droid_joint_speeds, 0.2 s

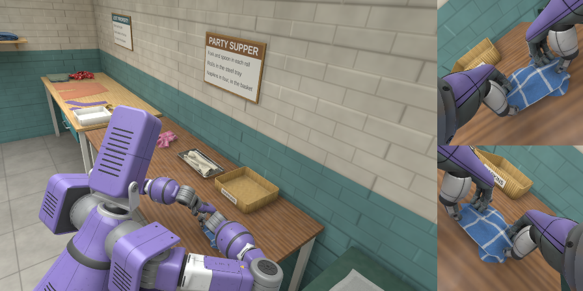R joints 108 58 -92 126 39 -71 81, 500 -162 25, 1 5 -100, 100 -4 1, 22, tips 15 29 124, 21 67 125, 4 65 125, -12 61 121. L joints 96 24 -76 107 37 -77 60, 525 -44 25, 0 -5 -100, -93 36 -1, 38, tips 15 -20 125, 21 -73 125, 4 -74 125, -13 -74 122. Torso joints 343. Base. Camera -230 -598 937, 72 51 -46, 60 -79 7

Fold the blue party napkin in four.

[0.00, 0.00, 0.00, 0.00, 0.00, 0.00, 0.00, 0.77, 0.000, 0.000, 0.000, 0.000, 0.000, 0.000, 0.000, 0.000, 0.000, 0.000, 0.000, 0.000, 0.01, 0.00, 0.01, 0.01, 0.01, -0.01, 0.00, 0.60, 0.000, 0.000, 0.000, 0.000, 0.000, 0.000, 0.000, 0.000, 0.000, 0.000, 0.000, 0.000, 0.000, 0.000, 0.000, 0.00]
